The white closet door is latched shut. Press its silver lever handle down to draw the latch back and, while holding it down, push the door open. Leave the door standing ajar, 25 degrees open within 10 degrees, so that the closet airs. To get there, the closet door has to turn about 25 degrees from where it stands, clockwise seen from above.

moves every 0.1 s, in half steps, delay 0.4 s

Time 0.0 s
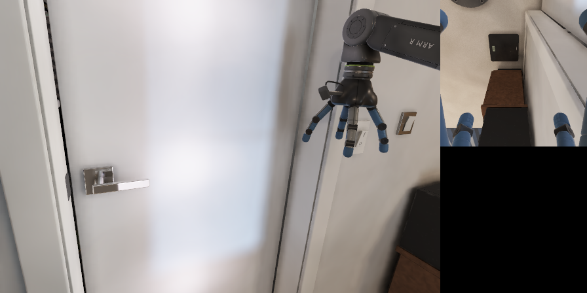C517 R577536389500600500535500594150t500414647i586500647m500586647r414500647e608510311

hold
R492500499502500502500t500506500i494500500m500494500r506500500
R478502496505500505500t500512500i489500500m500489500r511500500
R453504490513500510500t500511500i489500500m500489500r511500500
R426508484520498515500t500509499i490500499m500490499r510500499
R398510477525498520500t500506500i489500500m500489500r511500500
R381510474529498523500t500505500i489500500m500489500r511500500e536516478
R367508470528498525500t500505500i488500500m500488500r512500500e535518485
R364506467528498525500t500507500i489500500m500489500r511500500
R360506465526498525500t500508500i489500500m500489500r511500500
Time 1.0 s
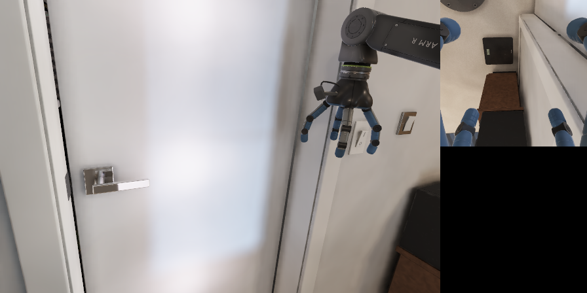C517 R567538387493599509535494594124t500429647i569500647m500569647r431500647e610510307

R362506465526498525500t500508500i488500500m500488500r512500500
R360506467525496522500t500508500i488500500m500488500r512500500
R360506467523496522500t500509500i495500500m500495500r505500500
R359506469519496519500t500509500i495500500m500495500r505500500
R360508467517496519500t500511500e460476497
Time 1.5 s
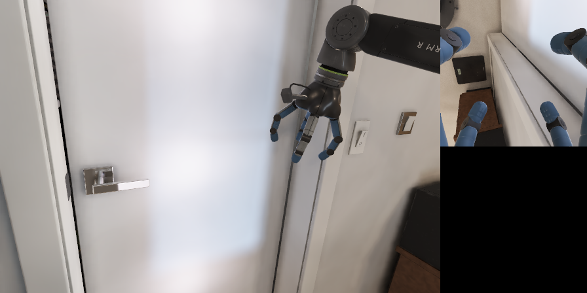C517 R540539382478594527536482592096t500440647i552500647m500552647r448500647e614512304

R359508469515496519500t500504500i492500499m500492499r508500499
R359510471514496516500t500514497i476500494m500476494r524500494
R359512473512496514500t500503500i501500500m500501500r499500500
R360514475512496514500i507500501m500507501r493500501
R360518477510496514500e416470504
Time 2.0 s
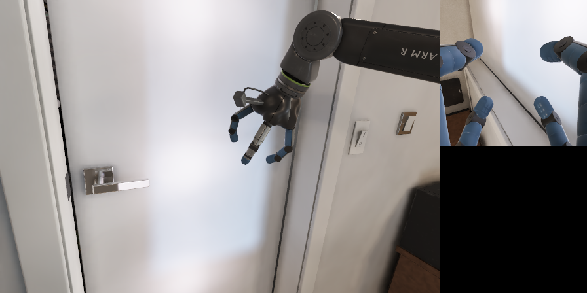C517 R515540377466586538537474590075t500453647i544500647m500544647r456500647e608509303

R359520481508496511500e410472507
R359524485506494511500e403476510
R362528487505494509500e397480509
R372530491503494509500e395484499
R383530495501494506500e390484480
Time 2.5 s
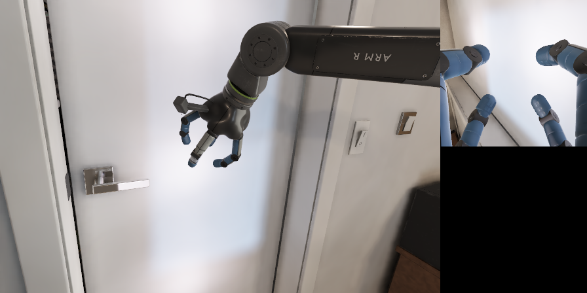C517 R487542372458579544537471588069t500457647i542500646m500542646r458500646e593502304

R405528498e399488463
R431520501501496504500e417492460
R457508501
hold
R491498503502500502500
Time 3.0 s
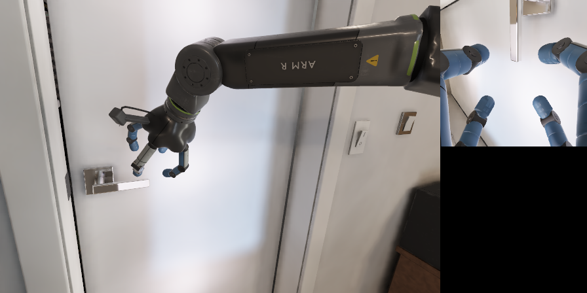C517 R461548370452576543535471589070t500457647i543500646m500543646r457500646e571499303

hold
hold
hold
R499506504t500504500i497500500m500497500r503500500
R498514510t500509500i491500500m500491500r509500500
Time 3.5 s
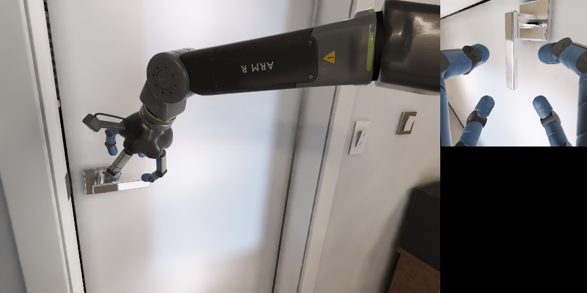C517 R453550370450575543535471589070t500457647i543500646m500543646r457500646e565498299

R497524518t500512500i488500500m500488500r512500500e508506540
R496532524t500512500i488500500m500488500r512500500e511510559
R495536530t500513500i488500500m500488500r512500500e513512567
R495538530t500513500i488500500m500488500r512500500e509516566
R495538530t500506500i488500500m500488500r512500500e508516564
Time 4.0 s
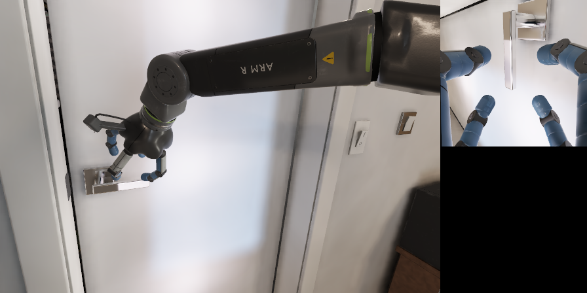C517 R453551371450575544535471589055t500465647i536500647m500536646r464500646e565498300

R495536528t500505500i495500500m500495500r505500500e506518560
R496534526i495500500m500495500r505500500e504518551
R496530524t500506498i493500497m500493497r507500497e503516543
R497526520t500501500i498500500m500498500r502500500
R497520516
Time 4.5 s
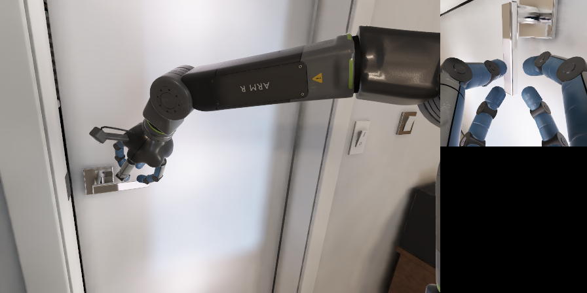C517 R452558376450575544535471589025t500480647i521500647m500521647r479500647e567501313

R496516512r499500501
hold
R499506506
hold
hold
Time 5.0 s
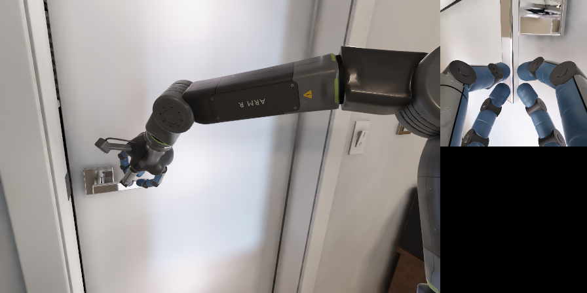C517 R452564381450575544535471589018t500483647i517500647m500517647r483500647e567504320

hold
R500512500497502506500
R500526502493504515500
R500546502488510526500
R498560502482514536500m499500500
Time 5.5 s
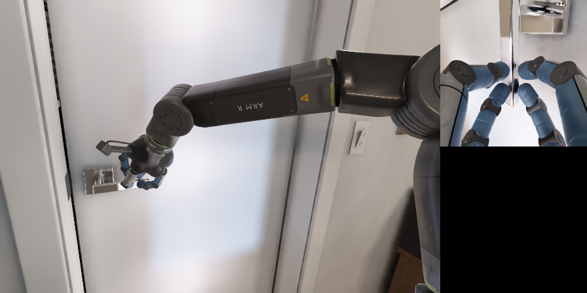C517 R451564381450575544535471589018t500483647i517500647m500517647r483500646e567504321

R494566499477516541500
R490562498475514542500m498499500e500500502
R490554498476512537500i499499500m498499500
R490544496479510529500
R492532497m497498500
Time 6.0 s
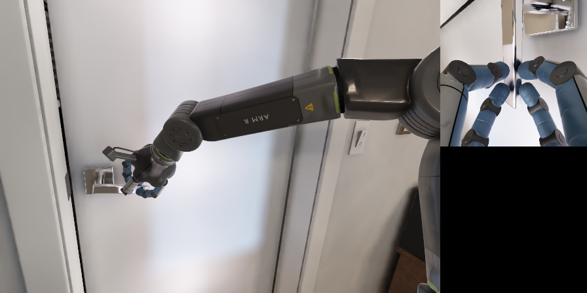C517 R451572382439568541546488588019t500483647i518501647m501518647r483499647e569504320

R495522495i496497499
Ri494496499
R499514496496500499500i493495498m494496498
R499512496
Ri492495498m494495498
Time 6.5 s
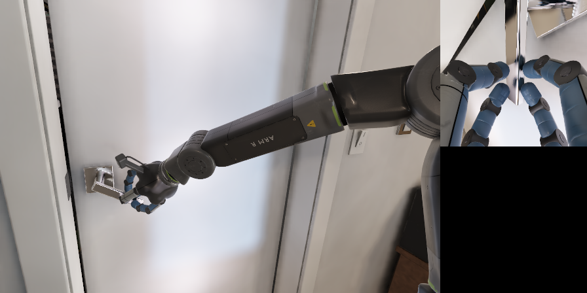C517 R449577382430561538551504586020t500483647i521503647m503519648r483500647e568503320

Ri491495498m493495498
R496512499i491494498
R491514507497502495500
R482514523498504498500i491494497m494495497
R471514542498508500500
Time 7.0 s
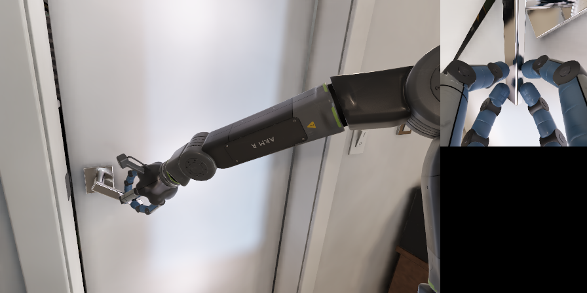C517 R449577382430560538551505586020t500483647i520502647m501518647r483500647e568504320

R461512564498512502500i493496498
R454512582498516502500m498496498
R450512595499518504500r502503500e444538560
R451512601499518504500i494497498m499496498r502504500e450548571
R452514608501520506500e458560582
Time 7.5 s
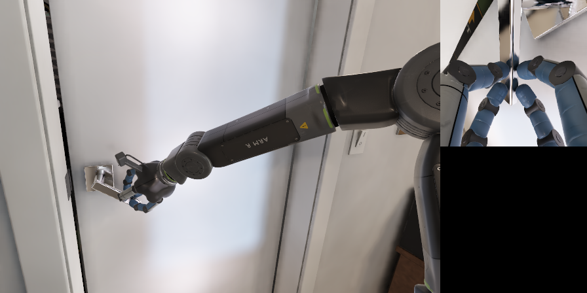C517 R446577387430559540554506584018t500483647i517499646m498517646r482498647e564505323

R453512610501520506500i493498498e463570589
R457514611501520506500m499496498r501504499e469578590
R461512611501520506500e469586588
R466512610501518506500i492497497r501504500e467584578
R471512605501518506500i492497496m498496499r501504500e463580565
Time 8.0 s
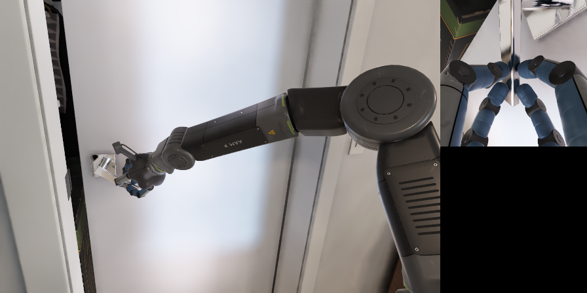C517 R437577407434557549564508576018t500483647i518499647m499517646r483498647e556514336

R476512595501516504500e465576555
R480512584501514504500i492498496r500504500e467570543
R483512566501510504500
R488512547500508502500
R491508527500502498500i494498497
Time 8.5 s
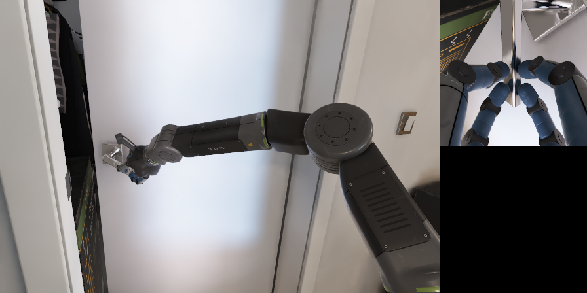C517 R432577429438553558573511567019t500483647i517499647m501518646r484500646e550529350

R496500512502496488500m495495498
R502490502503492480500m494495499r499500501
R504478499505488472500i496498498
R505470497505484468500m493495499
R505462497504482466500i499500500m493495498r500500501
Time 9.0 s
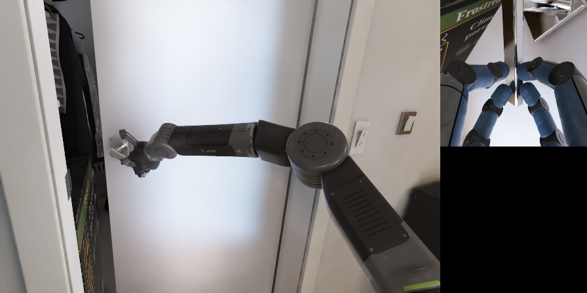C517 R431577439442552562576510564019t500483647i515499646m502518647r483502646e547536354

R503458496502482466500i504502502r500499500
R501456494501484468500i505502503m493495498
R499462494501486472500r501500499
R497470493500488478500r501500499
R499482496498492486500m494495498
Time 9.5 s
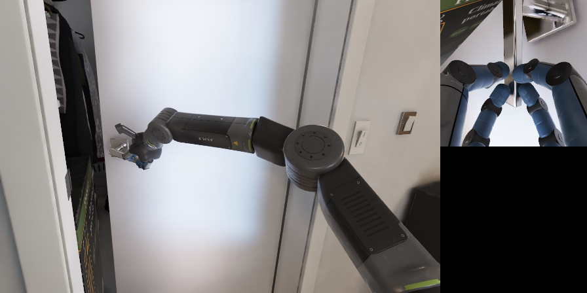C517 R433569439448562559570490571019t500483647i514499645m501517647r482501648e544538354

hold
Rr502502499
hold
Rm498497498r503503499
hold
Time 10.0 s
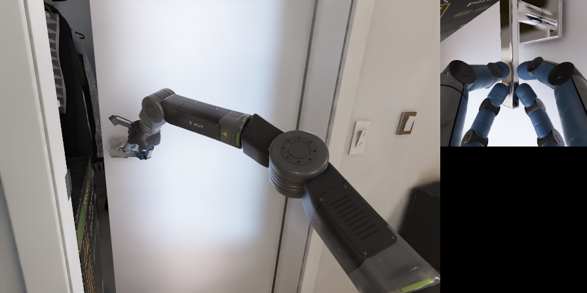C517 R433564438452568556563483575017t500483647i516500647m497516647r481498647e537540353

Rt500498500i503500500m499499498r502503499
R500496498t500492500i508500500m500505498r495504499
R501490496t500487500i513500500m500513498r488504498
R503484492t500484500i517500500m501520498r480504498
R504476490t500483500i519500500m502522501r478500500
R505466483t500483500i519500500m502520502r481498501
R509454473m502513502
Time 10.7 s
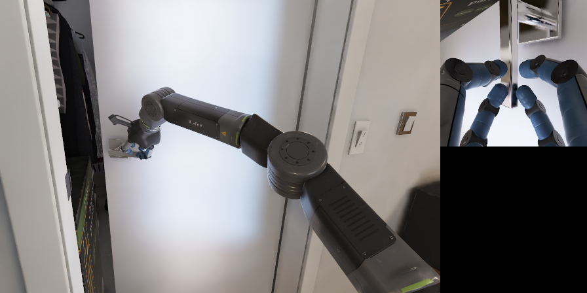C517 R433564438453568556563483575029t500475647i523500647m497521645r478501646e537540352

R513442458e521456481
R518430442m501502500
R523420423
R527418411
R530418404
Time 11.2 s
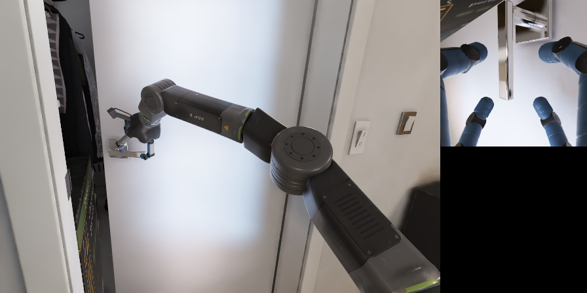C517 R434557434453568556563482575077t500453647i546500647m500546647r453500646e539536351

R530426404
R527436411e544442455
R523448421
R518462440
R513476458
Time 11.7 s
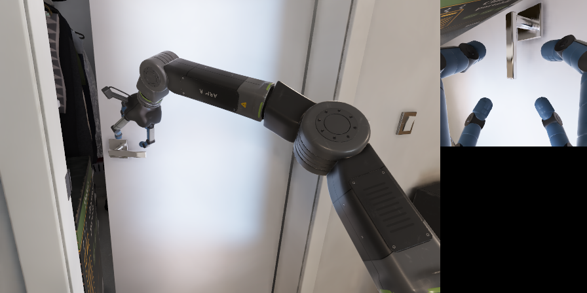C517 R439541417452568556563482575077t500453647i547500647m500547646r453500646e548523344

R508488477
hold
hold
hold
hold
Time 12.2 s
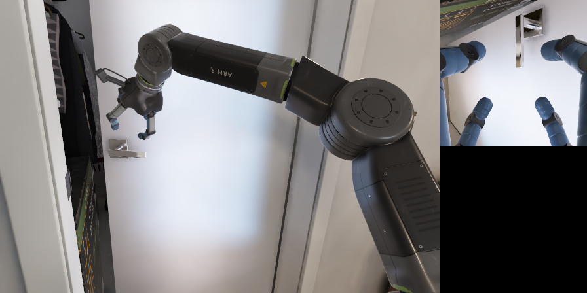C517 R443533405453568556563482575077t500453647i547500647m500547646r453500646e554516338

hold
hold
hold
hold
hold
